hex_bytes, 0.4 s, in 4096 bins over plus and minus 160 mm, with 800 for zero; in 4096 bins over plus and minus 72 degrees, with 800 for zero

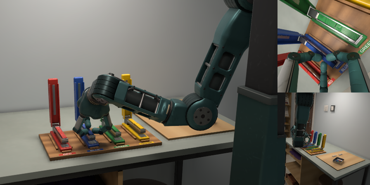R -145 425 1132, -18 90 40, 35 44 -83, 14, tips 0 -15 136, 14 8 137, -14 8 137. Base. Camera 473, 1 25 97, 100 -3 0

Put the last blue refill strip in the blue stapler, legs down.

7FD7FD7F7800800800D888007A380F86383480379C834804800800800
